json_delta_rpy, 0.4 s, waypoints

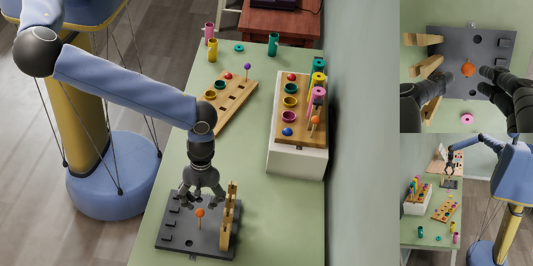R 700 -672 164, 1 0 -100, -99 -10 -1, 39, tips 0 -31 177, 15 30 178, -15 30 178. Base. Camera 946 -1529 1353, -20 68 -70, 96 29 1

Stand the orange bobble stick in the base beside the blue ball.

{"arm": {"position": {"x": 0.4, "y": -0.1, "z": -42.8}, "thumb": {"thumb_x": 0.0, "thumb_y": -0.5, "thumb_z": -0.3}, "index": {"index_x": 0.0, "index_y": 0.1, "index_z": 0.0}, "middle": {"middle_x": 0.0, "middle_y": -0.1, "middle_z": -0.3}}}
